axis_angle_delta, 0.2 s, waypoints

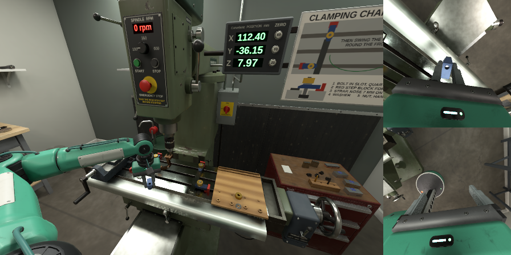R 392 -423 380, 0 0 -100, 0 -100 0, 110. L 434 463 61, 0 0 -100, -75 66 0, 24. Base. Head 32 24. Camera 132 49 552, 77 48 -41, 53 -85 0

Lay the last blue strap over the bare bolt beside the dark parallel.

right position: 0.0 0.0 0.0
left position: -1.4 6.4 0.1; rotation: 0.01 -0.01 1.00 17.5; gripper: 0.0
base: 0.0 0.0 0.0
